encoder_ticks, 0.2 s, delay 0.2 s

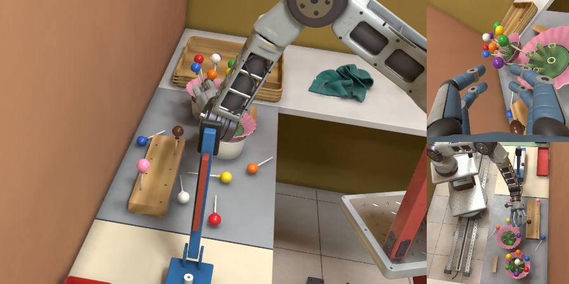R joints -53 59 102 -111 65 -50, 753 395 206, 94 -16 -29, -33 -48 -81, 41, tips 18 -29 147, 18 28 147, -18 28 147, -18 -28 146. Torso joints 554. Base. Camera -430 751 896, 79 -26 -56, -23 -97 11
1444,2714,3212,787,2791,1474,41,18,-29,147,18,28,147,-18,28,147,-18,-28,146,554,0,0,2048

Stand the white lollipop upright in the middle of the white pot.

1408,2694,3326,665,2798,1441,41,18,-29,147,18,29,147,-18,28,147,-18,-29,146,554,0,0,2048
